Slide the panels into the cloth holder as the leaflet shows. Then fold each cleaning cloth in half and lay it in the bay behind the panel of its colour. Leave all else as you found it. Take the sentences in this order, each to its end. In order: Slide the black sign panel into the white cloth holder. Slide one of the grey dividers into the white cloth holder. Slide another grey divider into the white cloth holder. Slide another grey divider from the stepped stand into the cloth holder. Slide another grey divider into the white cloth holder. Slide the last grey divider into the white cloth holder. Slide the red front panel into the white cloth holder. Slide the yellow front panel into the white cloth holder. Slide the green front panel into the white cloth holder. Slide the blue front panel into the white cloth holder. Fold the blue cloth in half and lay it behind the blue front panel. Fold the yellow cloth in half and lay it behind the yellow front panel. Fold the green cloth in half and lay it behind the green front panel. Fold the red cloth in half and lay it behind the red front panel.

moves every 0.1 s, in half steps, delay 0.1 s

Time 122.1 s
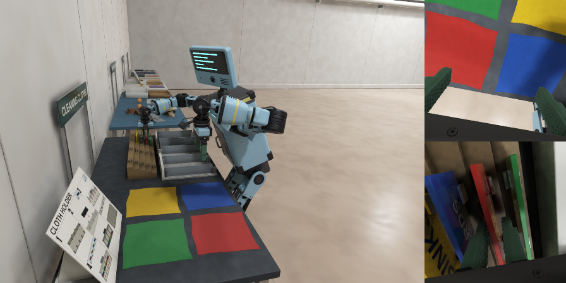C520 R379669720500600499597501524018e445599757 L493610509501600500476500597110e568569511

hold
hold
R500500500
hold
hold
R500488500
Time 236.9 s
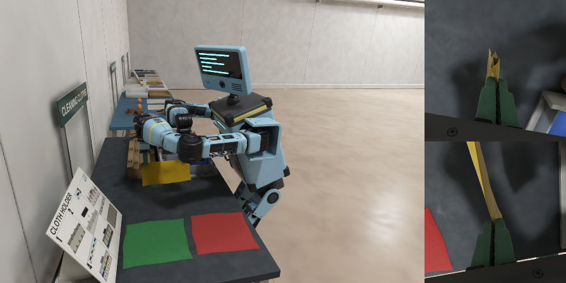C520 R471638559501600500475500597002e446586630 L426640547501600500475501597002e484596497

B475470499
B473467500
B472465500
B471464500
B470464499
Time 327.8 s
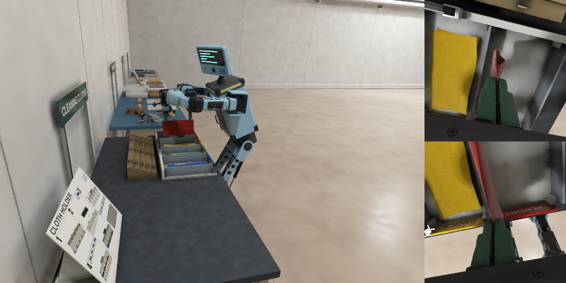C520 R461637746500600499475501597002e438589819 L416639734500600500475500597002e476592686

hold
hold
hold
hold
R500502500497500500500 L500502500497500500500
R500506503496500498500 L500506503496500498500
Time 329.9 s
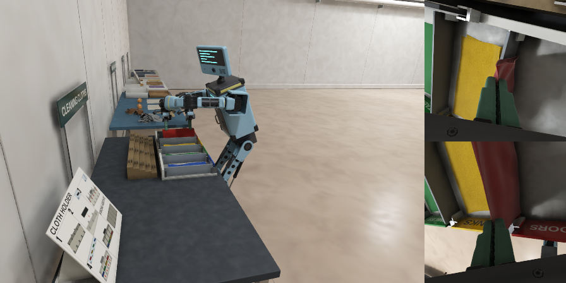C520 R461656746512586450478552583002e433615848 L416657734513585450479552583002e465594711

R495518521496500498500 L494518520496500498500
R494514522496500498500 L494514522496502498500
R494514522 L492514524
R495514524497500500500 L494514522497500500500
R494512522497500500500 L494514522496500501500
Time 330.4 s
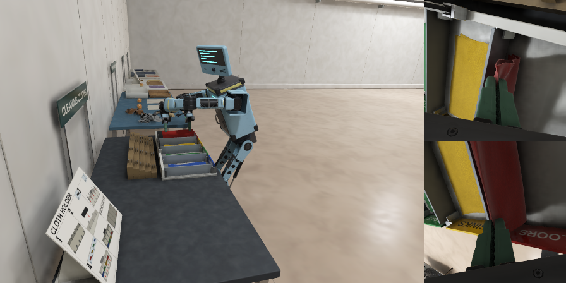C520 R460660751514583446479556581002e434619856 L415662740514583446480555581002e463598720

R494514522496500498500 L494514522494500500500
R494516522 L494514522
R494516522497500500500 L494516522
R495514521 L495516521499500499500
R495516521499500499500 L495516521
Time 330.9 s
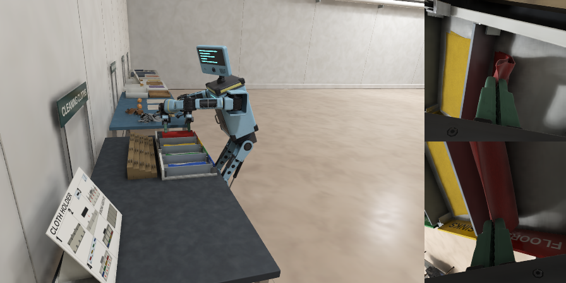C520 R458664757514581444479558579002e436621865 L413666746514582444480558579002e463602729

R495518521 L494518520499500501500
R495520521 L494520520
R494520520 L494518520501500501500
R495520521504500502500 L492520521504500502500
R495522521508500503500 L494522522507502502500
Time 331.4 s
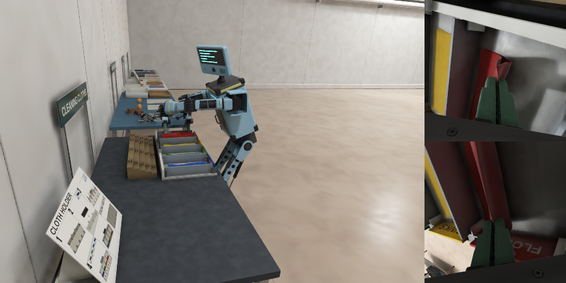C520 R456670764514582444479557579002e437623870 L411671752514582445479557580002e463606737

R494522520511500503500 L494522520511502503500
R494524520514500503500 L494524520514500503500
R495526518520500503500 L495528518518500505500
R497528517524500505500 L495528515524500508500
R497526514525500506500 L495524513527500508500
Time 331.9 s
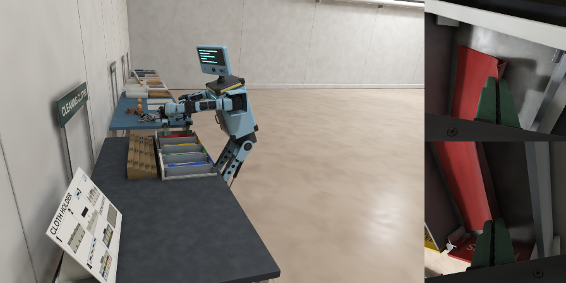C520 R455676769511589456478546586002e436622868 L410678757511589455478546586002e464609735

R497522511524500508500 L496522510525500506500
R498514507518500505500 L497516508518500505500
R498510504511500503500 L498510504511500503500
hold
hold
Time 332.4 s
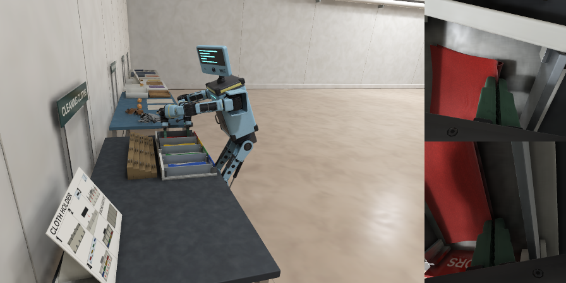C520 R454681771507595471476530592002e435621862 L410682759507595471477530593002e464611727

hold
R500500500500500500512 L500500500500500500512
hold
hold
hold
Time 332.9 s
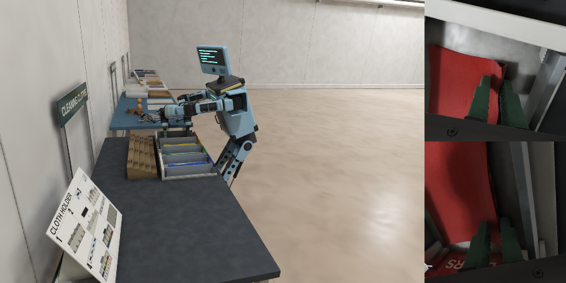C520 R454681771507595471476530592014e435621862 L410682759507596471477530593014e464611727

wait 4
R500496503503500500500 L500496503503500500500
R500492506504500502500 L498492504
R500488506504500502500 L498490504504500502500
R500488506506500500500 L498490507504498502500
R500488506504500502500 L498490507504498502500
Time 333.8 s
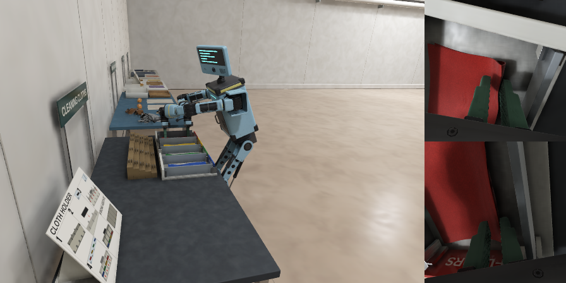C520 R454679772506596474476527593014e434619861 L409680760507596474476527593014e464610726

R500488506504500502500 L498488507504500502500
R498478504507500502500 L498478504507500502500
R500466503507500502500e489468486 L500464503507500502500
R500456503508500503500e489462486 L500454503507500502500
R498450504508500503500 L500450503508500503500
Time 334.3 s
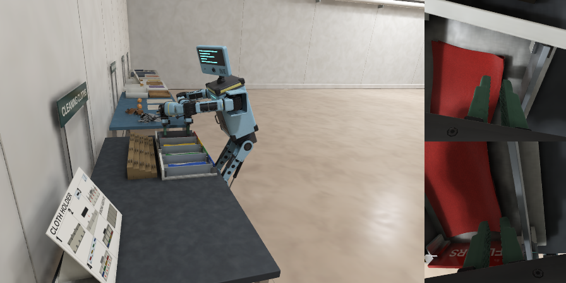C520 R454670773504598481476520595014e432613859 L409671762505598480475520595014e463606722

R497452503507498502500 L498452504508500503500e501470480
R500462503507500502500 L499462501507500502500
R499476501 L499478501
L500492500501500499500
hold
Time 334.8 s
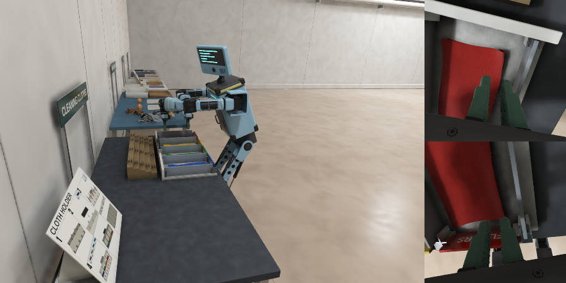C520 R454663774503599484476516596014e431607856 L409664762504599485475516596014e464602718

hold
R500492497503500500540 L501492499501500501540
R502480496503500500540 L502480496503500500540
R502460490504500502540 L502460490504500502540
R503446489507500502540 L503446489507500502540
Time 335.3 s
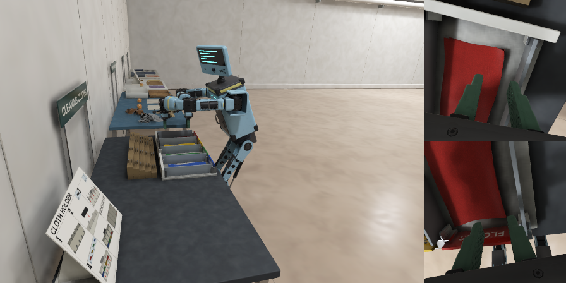C520 R454658773503599486476514596046e431604854 L409659761503599487475514596047e464599716

R503440486510500502540 L505438487508500503540
R503438486510498502540 L505438487508500503540
R502436487510500502535 L503434486510500502534e508464470
R502436487508500503500 L503434486508500500500
R503436486508500503500 L503436489507500502500
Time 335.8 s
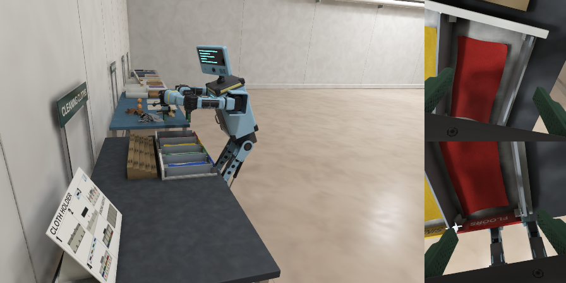C520 R455641769501600495475505597110e431593845 L410642757501600495475505597110e466591707

R503442489508500503500 L503442489508500503500
R502456490507500502500 L503456492
R500474494 L503474494503500500500
R500488497 L500488500
hold
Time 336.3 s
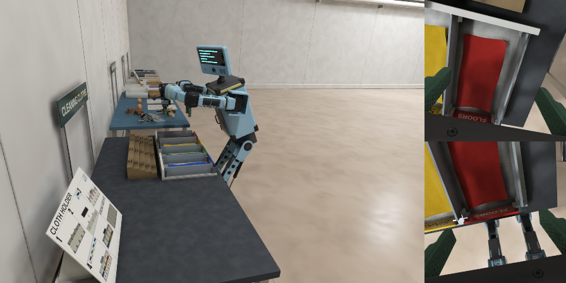C520 R456630767500600500475500597110e432586840 L411632756500600499475501597110e467587704

L500500500
hold
hold
hold
hold
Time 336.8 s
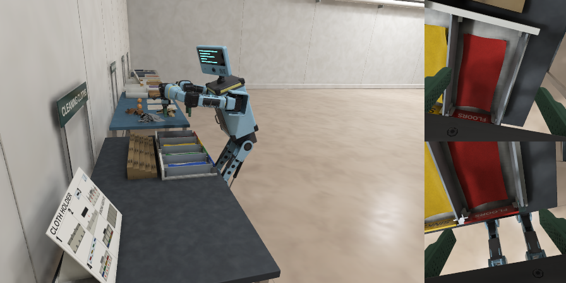C520 R456630767500600499475500597110e432586840 L411632756500600499475501597110e467587704

hold
hold
hold
hold
hold
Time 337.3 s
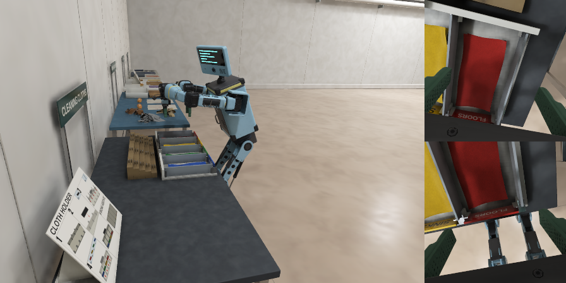C520 R456630767500600499475500597110e432586840 L411632756500600499475501597110e467587704

done
